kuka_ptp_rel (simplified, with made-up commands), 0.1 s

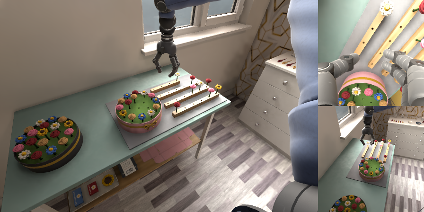R joints 123 32 -131 88 -69 28 -83, 863 -295 157, 0 1 -100, -71 -70 0, 51, tips 0 -38 177, 15 36 178, -15 36 178. Torso joints 574. Base. Camera 137 -30 596, 70 -22 -68, -30 -96 0

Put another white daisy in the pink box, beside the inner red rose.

PTP_REL {A1 -0.39, A2 -0.18, A3 -0.89, A4 -2.96, A5 -0.56, A6 0.91, A7 -6.47}
GRIP(51.8)
SET_torso({t1 -1.0})
